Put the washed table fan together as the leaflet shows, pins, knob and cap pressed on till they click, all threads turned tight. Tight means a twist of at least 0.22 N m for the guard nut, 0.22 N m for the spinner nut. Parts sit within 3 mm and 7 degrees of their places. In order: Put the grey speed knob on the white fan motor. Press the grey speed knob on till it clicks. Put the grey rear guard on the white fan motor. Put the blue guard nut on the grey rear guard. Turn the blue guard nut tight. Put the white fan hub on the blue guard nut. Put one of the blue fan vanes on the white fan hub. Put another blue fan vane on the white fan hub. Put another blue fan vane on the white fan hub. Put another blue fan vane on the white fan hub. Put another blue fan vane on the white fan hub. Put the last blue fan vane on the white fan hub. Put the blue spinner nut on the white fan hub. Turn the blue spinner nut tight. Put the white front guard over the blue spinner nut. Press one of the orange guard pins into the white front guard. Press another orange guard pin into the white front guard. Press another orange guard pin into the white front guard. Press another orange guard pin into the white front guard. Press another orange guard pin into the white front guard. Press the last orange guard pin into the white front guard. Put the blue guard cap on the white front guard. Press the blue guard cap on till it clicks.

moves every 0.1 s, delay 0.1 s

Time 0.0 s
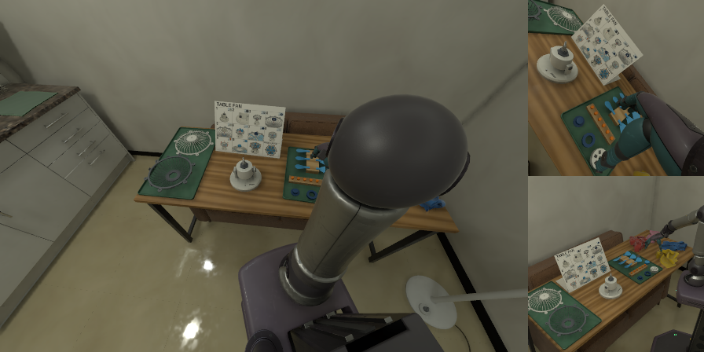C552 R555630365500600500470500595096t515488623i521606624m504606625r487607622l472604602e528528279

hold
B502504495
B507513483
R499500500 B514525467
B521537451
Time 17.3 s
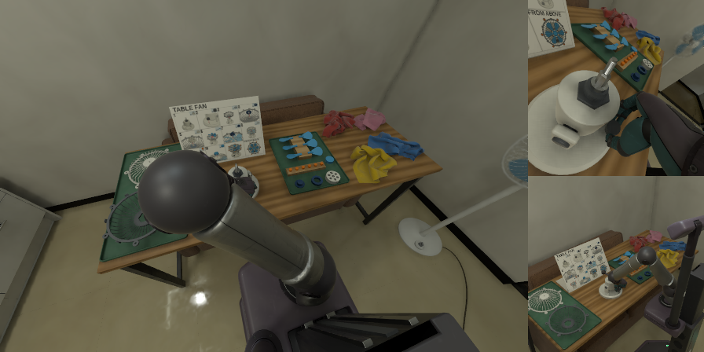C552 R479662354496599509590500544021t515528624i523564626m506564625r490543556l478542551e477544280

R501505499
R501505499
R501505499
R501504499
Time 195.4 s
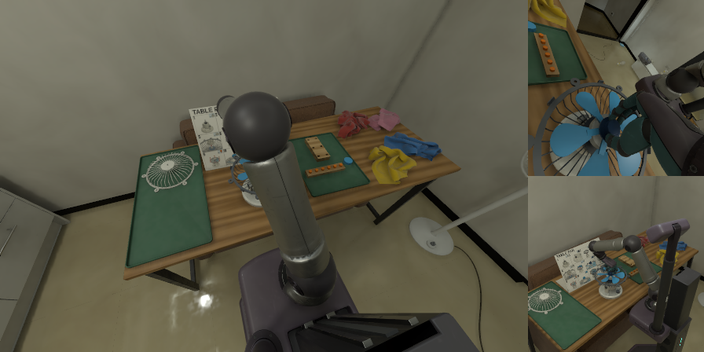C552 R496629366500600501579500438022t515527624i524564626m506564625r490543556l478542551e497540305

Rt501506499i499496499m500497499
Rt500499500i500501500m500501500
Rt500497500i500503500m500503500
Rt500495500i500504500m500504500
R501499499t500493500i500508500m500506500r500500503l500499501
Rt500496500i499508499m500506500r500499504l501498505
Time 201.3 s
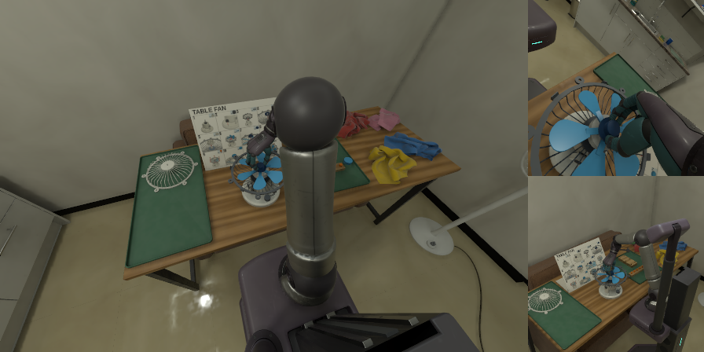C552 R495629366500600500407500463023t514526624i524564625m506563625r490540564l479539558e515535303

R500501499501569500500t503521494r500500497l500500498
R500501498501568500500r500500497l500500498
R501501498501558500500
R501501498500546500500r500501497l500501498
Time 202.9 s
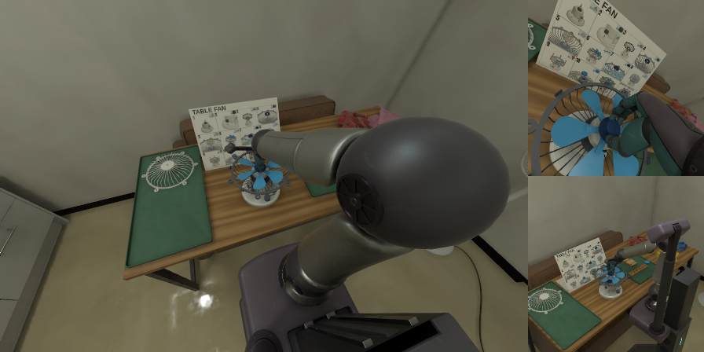C552 R496629366499600500501500600022t514526624i524564625m506563625r490542556l478542551e527528271

R499501500500544500500
R499501500500555500500e467503527
R499501500500564499500
R499501500500568499500
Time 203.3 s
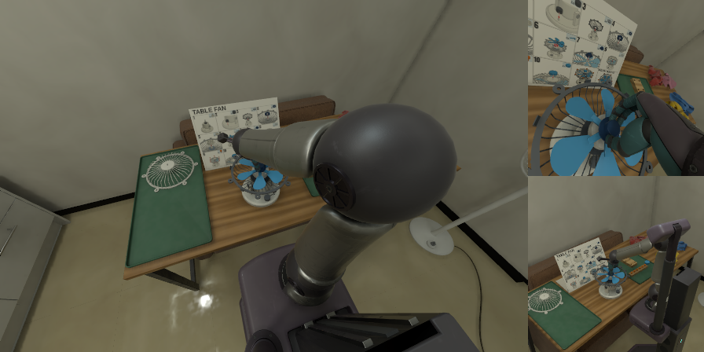C552 R496629366499600500550500587022t514526624i524564625m506563625r490542556l478542551e522528277

R499501500500570500500
R499500500500570500500
R499500501499569500500
R500501501499568500500
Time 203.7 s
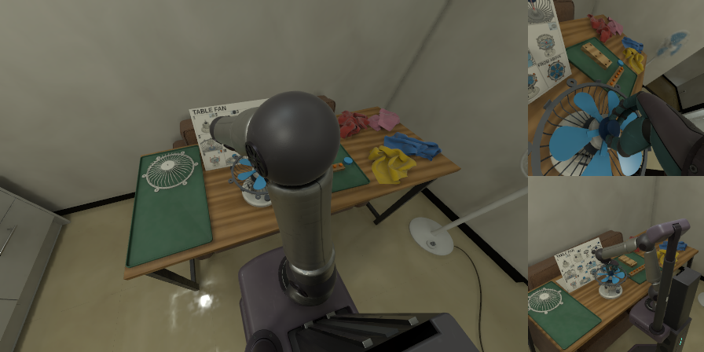C552 R496629366500600501598500522022t514526624i524564625m506563625r490542556l478542551e506532290

R500500501500561500500t506521494i498490497r500501500
R500500501500550500500
R500500501500532501500
R501500501500516501500
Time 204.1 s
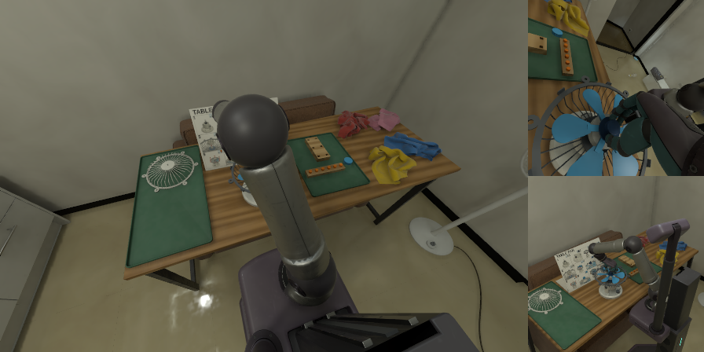C552 R496629366501600500587500450022t515527624i523565625m506563625r490543556l478542551e496540302

hold
hold
R501500499500500500500
hold
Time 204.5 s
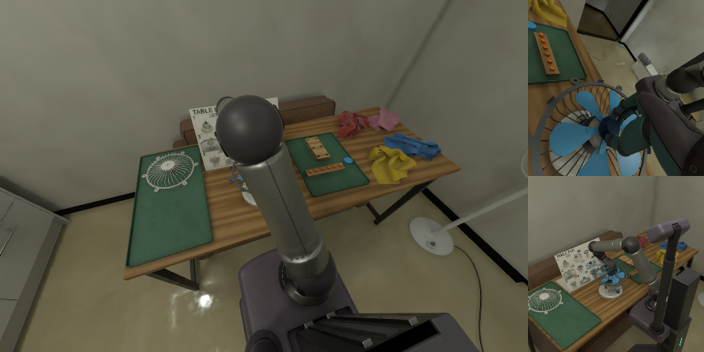C552 R496629366500600500579500439022t516527624i523565625m506563625r490543556l478542551e495541304

Rt503520494i499490497
hold
hold
Rt501520494
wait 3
Rt500511497i499494498m500495498
R502499501t500501500i500499500m500499500
R502499501500501501500t500498500i500502500m500502500
Rt500496500i500504500m500504500
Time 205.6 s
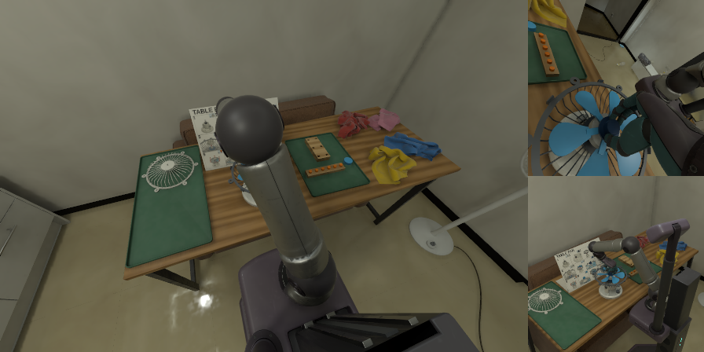C552 R496630366501600500579499439022t516527624i523565625m506563625r490543556l478542551e495541304

Rt500493500i500507500m500508500r500499502l500499501
Rt500495500i500507500m500509500l500499504
Rt499498500i500504500m500508500r500498506l500499503
R501500499i500501500m500504500r500499504l501499505
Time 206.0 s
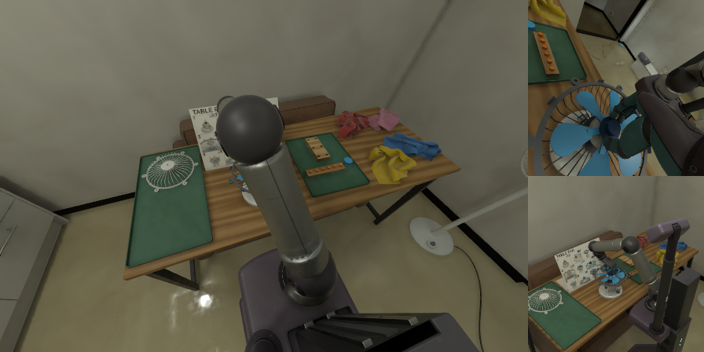C552 R496629366500600500579500438036t516521625i524572625m506571625r490542558l478541552e495541304

R501499499500496500500i500499500m500499500l500500503
R501499500500488500500r500500502l500500503
R501498500500474500500r500500502l500500502
R501499499500456500500r500500502
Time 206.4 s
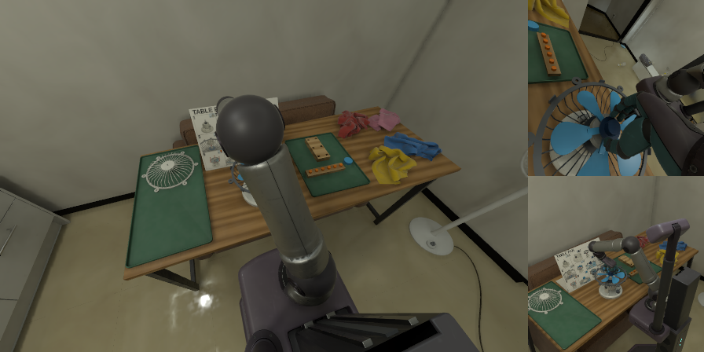C552 R496629366500600500582500442037t515521625i524573625m506573625r490541562l478540557e495541303

R501499499500441500500r500500502
R501499499501433500500r500500502l501500501
R501499500501431500500
R500499499500431500500
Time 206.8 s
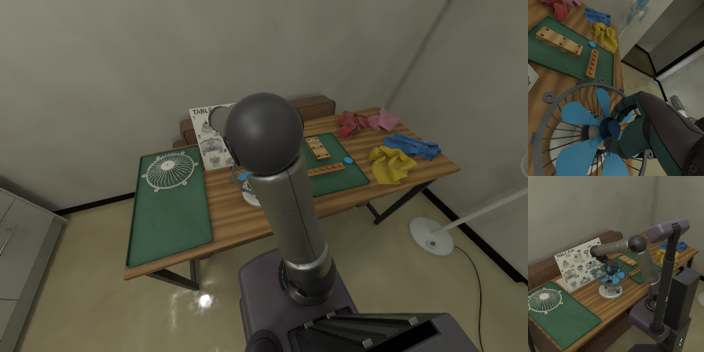C552 R496629366500600500600500501037t515521625i524573625m506573625r490541565l478540558e502535293

R500499499500431500500l500499501
R500499499500430500500r500499501
R501499499501435501500
R501499498501445501500
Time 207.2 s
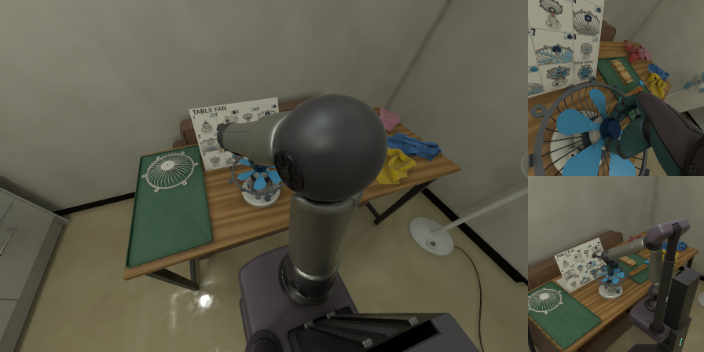C552 R496629366500600499566501575037t515521625i524572625m506573625r490540566l479539560e517529280

R501499499501454501500
R501500499500460500500
R501500500500466500500
R501499500501471500500
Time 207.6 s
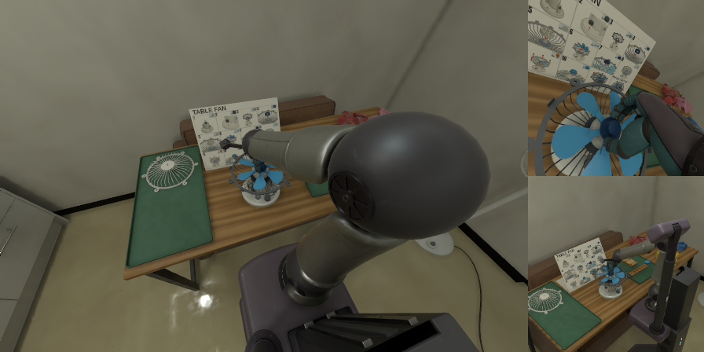C552 R495629366500600499510501599037t515521625i524572625m506573625r490540566l479539560e527528272

R502499500501475501500
R502499500501477500500
R502499500500477500500
R501500500500477500500
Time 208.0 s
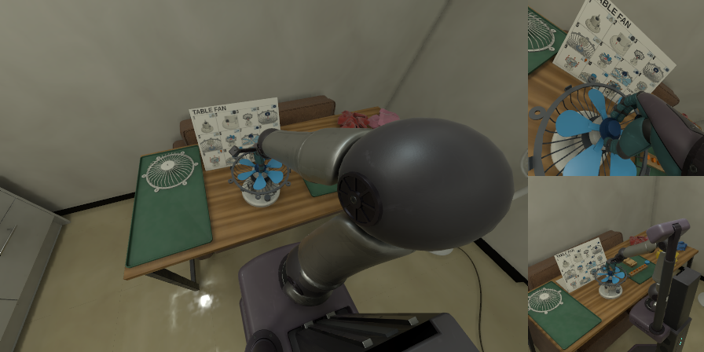C552 R496629366500600500478500597037t515521625i524572625m506573625r490540566l479539560e528528271

R500500500500476500500
R500500499500474500500
R500499499501472501500
R500498500501470501500
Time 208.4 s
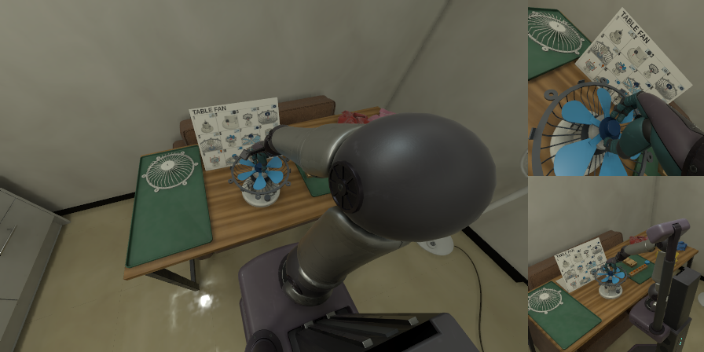C552 R496629366501600499451501587037t515521625i524572625m506573625r490540566l479539560e526528273

R500498500501469501500
R500499500500458500500
R500500500500445500500
R501500500500435501500
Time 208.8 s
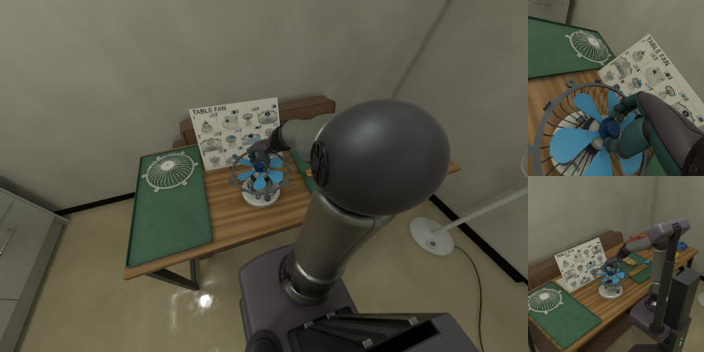C552 R496629366500600500421501562037t515521625i524572625m506573625r490540566l479539560e523528279

R501500500500431501500
R502500499500430501500e481519558
R502500499499430500500
R501500498499430500500
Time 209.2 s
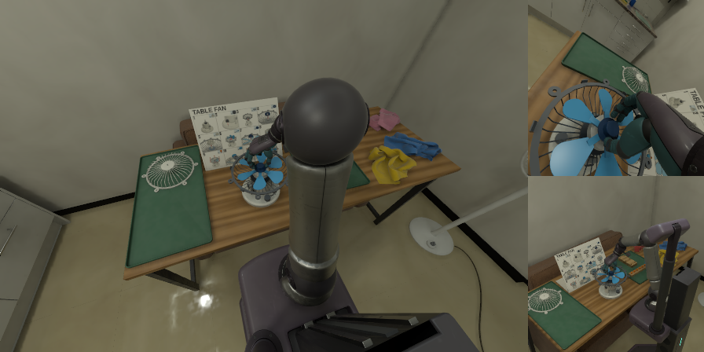C552 R496629366500600501403500476037t515521625i524572625m506573625r490540566l479539560e514534302

R501500499499432500500
R502500499499440500500
R502500499500452500500
R501499499500470499500e490508509
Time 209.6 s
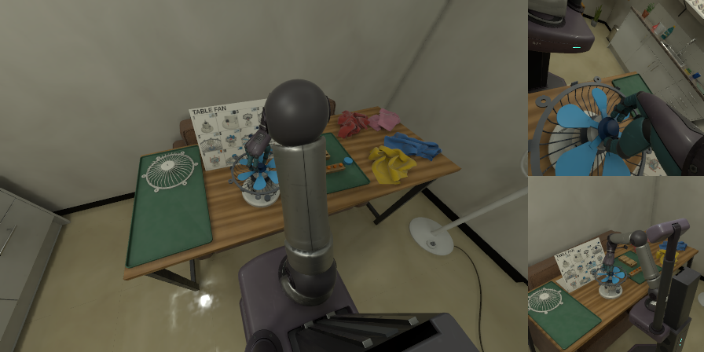C552 R496629366499600500449500414037t515521625i524572625m506573625r490540566l479539560e511540313

R501499499500485499500
hold
hold
hold
